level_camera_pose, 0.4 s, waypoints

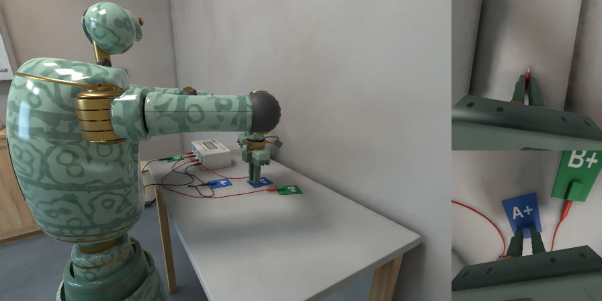R 90 382 791, -5 100 -1, 44 1 -90, 17. L 92 386 1053, -12 94 33, 94 0 34, 9. Base. Camera 400, -1 32 95, 100 3 0
R523595448495600499544501410017 L523596513488594533594500534009 B500500500

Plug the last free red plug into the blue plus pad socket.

R523596448495600499544501410033 L523597513488594533594500534000
